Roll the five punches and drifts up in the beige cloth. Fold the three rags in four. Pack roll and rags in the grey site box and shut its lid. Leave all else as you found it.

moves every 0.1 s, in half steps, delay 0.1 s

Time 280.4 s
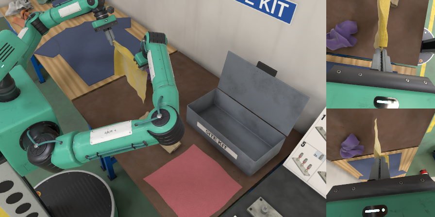C545 R472683496470587539421501438002e499650383 L434684544531587461422500438003e332670577

R467538470 L466538473e468516502
R467538472 L468538474
R467536472 L467538472
R467534472 L467536472
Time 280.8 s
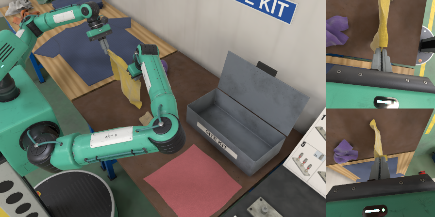C545 R465692490470587539421501438002e500653378 L427693538531587461422500438003e324674577

R467536472 L466534475
R467536472e500504485 L466534475
R468534474e501504487 L468534474
R467532472 L468534474
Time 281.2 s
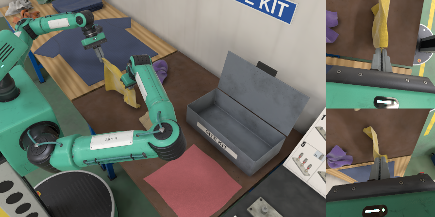C545 R458700484470587539421501438002e500655374 L420701533531586461422500438003e316677577

R467536470 L467534472
R466536473 L465536471
R465536471 L465536471
R467534472 L466534475
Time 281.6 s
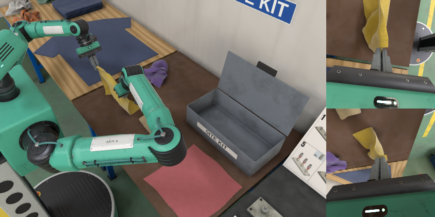C545 R450709478470587539421501438002e501659370 L412710526531587461422500438003e307681576

R471530475 L472530477
R475524480 L477524479
R481518484 L481518484
R489510487 L487512490
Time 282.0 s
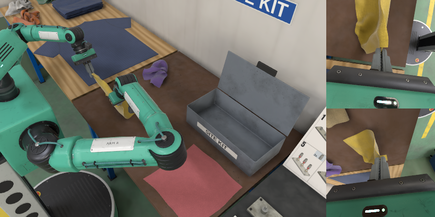C545 R444715474470587539421501438002e501660369 L407716522531586461422500438003e303682575

R495504493 L493504494
hold
R499500498 L499498498
hold
hold
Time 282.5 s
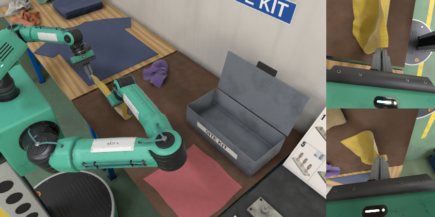C545 R443716473470587539421500438002e501661368 L405717522531586460422500438003e302683575

hold
R497490497e499492498 L497490497
R496480495e497486497 L494480496e500488500
R494466491e495482493 L491468495
R492454490 L491456493
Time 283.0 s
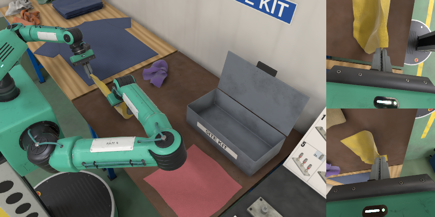C545 R443714473470587539421500438002e501659368 L405715521531586460422500438003e301682575

R492446490 L491444493
R492440490 L488440492
R492438490 L491440493
R493438492 L491438495
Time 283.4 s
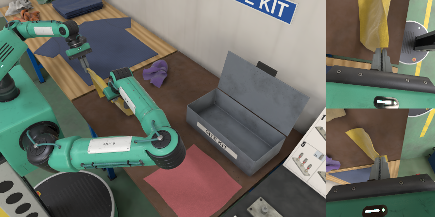C545 R441703471470587539421501438002e499655366 L403704520531586460422500438003e301678575

R496438495e492474497 L494436496
R499436496e490472497 L496436495
R499434496e491474499 L496436495e516474502
R497436497e492476501 L497436497e516474502
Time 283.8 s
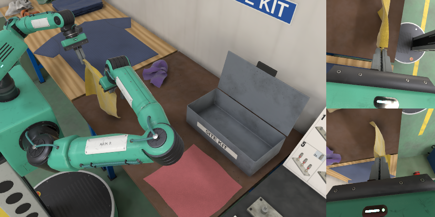C545 R440687470470587539421501438002e497647365 L402689519531586460422500438003e305672575

R499454498 L500454500e512482502
R505478502 L503478503
R518498514 L518496514
R534512525 L534510527
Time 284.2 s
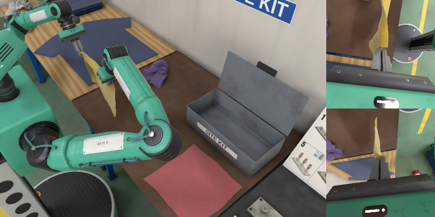C545 R441679470470587539421500438002e496645365 L402680520531586460422500438003e306669575

R546520534 L544520536
R551524538 L550522539
R546524534500502500500 L546522534
R540522530e505512519 L540522531
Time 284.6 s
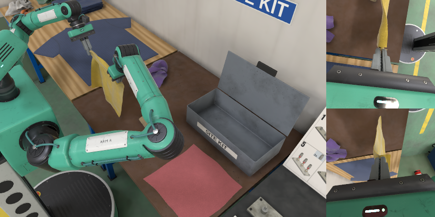C545 R450683478469587539421500438002e498649369 L412684527531586460421499438003e313671576

R537522528e504510522 L536522531
R537526528e506514521 L535522529
R539528528 L537526528
R538526526 L537526528
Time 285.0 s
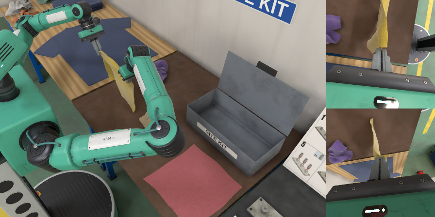C545 R459689485469587539421500439002e499652374 L421690534531586460421499438003e319674577

R536528527 L535526529
R537528528 L534526527e524506501
R537528528 L535528529
R537530528 L538528530
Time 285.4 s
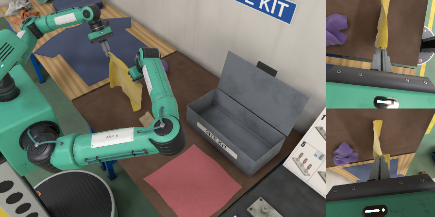C545 R469696492469587539421500438002e501657380 L430697541531586460421499438003e326676577

R537530528 L538530530
R536530527 L537530528
R533530524e501512525 L532528526
R530530522 L528528523
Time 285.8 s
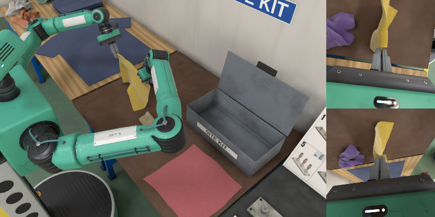C545 R477704499469587539421500438002e502661385 L439705548531587460421499438003e332679577

R528532521 L528530521
R527534519 L526534522
R526532518 L525534520
R523530515 L522530517e523508498
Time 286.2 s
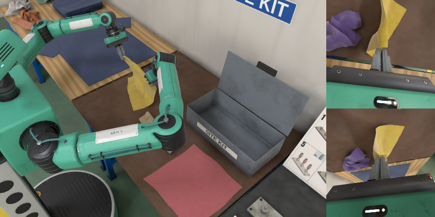C545 R483710504469587539421500438002e502664388 L445711553531587460421499438003e336682577

R515524511 L516522513
R509516507 L510512509
R505504502 L503506503
R501500497
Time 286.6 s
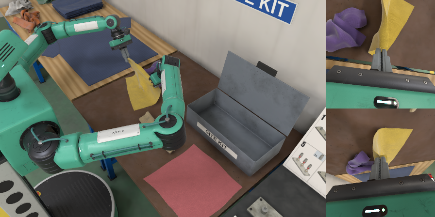C545 R487716507469587539421500439002e502667392 L449717556531587460422500438003e339683576

hold
hold
hold
R499498498
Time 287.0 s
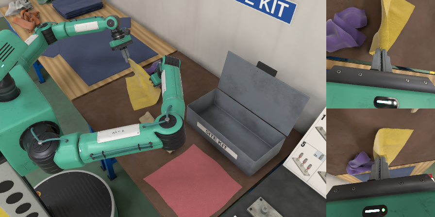C545 R487716507470587539421500439002e502667392 L449718556531587461422500438003e339684576

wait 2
R499506496497500499500 L503506497
R499518496497500497500 L509516494503500503500
R499532496494500496500 L518528491507500506500
R498542494491500493500 L525536486509502505500
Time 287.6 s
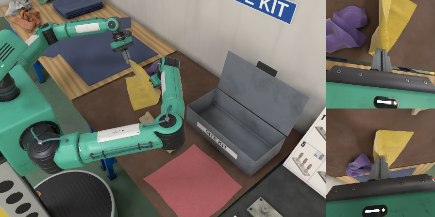C545 R487719507471588538421500439002e502668392 L451720556530588462422500438003e341684576

R498548494490500491500 L528546485511502506500
R496552495490500491500e497508520 L530550484512500508500
R498550494491500493500e497508520 L529546486509500507500
R497544497493500494500e497508520 L525542488509500505500
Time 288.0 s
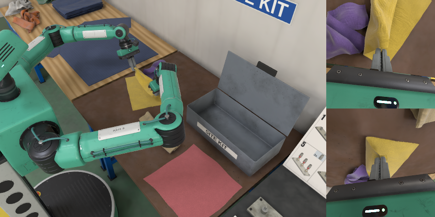C545 R487732506476593530421500439002e502670396 L458732552524592469421500439003e351687574

R497534497493500494500 L518532491507500506500
R497522497 L512520491506500504500
R499508498499500498500 L505508496
hold
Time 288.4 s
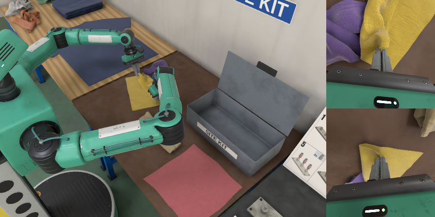C545 R487738506479594527421500438002e501670399 L461738551521594473421500439003e356688572

hold
R497498499 L499498498
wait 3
R499498498500500500510 L497498499500500500504
R499498498500500500505
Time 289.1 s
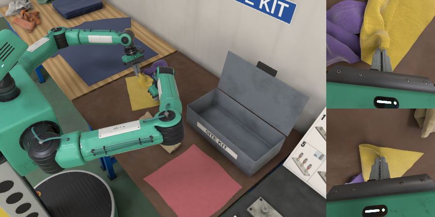C545 R487738506479594527421500438010e501670399 L461738551521594473421500439003e356688572

L499496498500500500508
R499496498 L499496498
R499496498500500500516 L497496499500500500508
R499494498 L497496499
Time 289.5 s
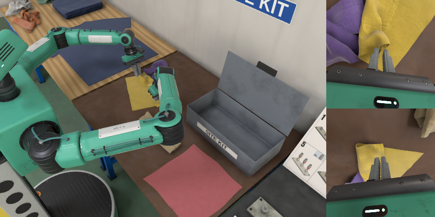C545 R487738506479594527421500438003e501670398 L461737551521594473421500439019e356688572

R499494498500500500518 L497494499500500500506
hold
R499494496 L498494501
R499492496 L498494501
